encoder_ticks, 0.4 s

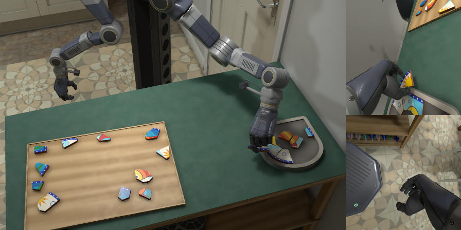R joints 87 -23 -23 79 -7 -57 -62, 171 -294 545, -56 0 -83, 83 0 -56, 32, tips 15 23 124, 21 70 125, 4 70 125, -12 70 122, -28 73 109. L joints 94 53 -39 60 60 -78 -65, 325 701 884, 1 19 -98, -100 5 0, 18, tips 15 -24 124, 15 -70 125, 7 -45 62, -10 -43 56, -22 -42 51. Torso joints 570. Base. Camera 1218 882 1984, -59 -34 -74, -48 87 -2
3034,1789,1791,2946,1965,1404,1346,32,15,23,124,21,70,125,4,70,125,-12,70,122,-28,73,109,3112,2657,1606,2736,2725,1160,1310,18,15,-24,124,15,-70,125,7,-45,62,-10,-43,56,-22,-42,51,570,0,0,2048

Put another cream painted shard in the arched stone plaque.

3034,1789,1791,2944,1965,1404,1346,31,15,23,124,21,70,125,4,70,125,-12,70,122,-28,72,109,3112,2702,1613,2642,2585,1305,1565,2,15,-35,122,16,-59,123,7,-45,62,-10,-43,55,-21,-41,52,571,0,0,2048
